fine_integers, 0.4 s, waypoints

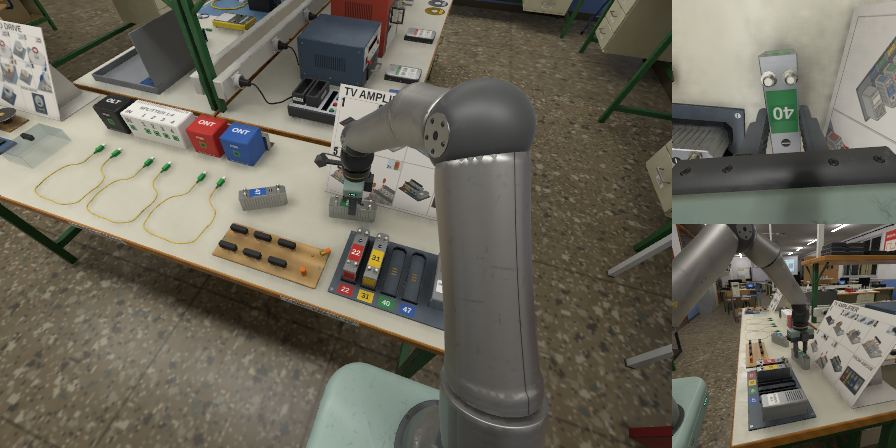R 514 303 48, 0 1 -100, 98 18 1, 31. Camera 2 174 676, 56 19 -81, 33 -94 0
51411,30268,4801,-20145,-24065,-151,3148

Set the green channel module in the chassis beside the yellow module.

51006,29842,8031,-19720,-24412,-105,2147
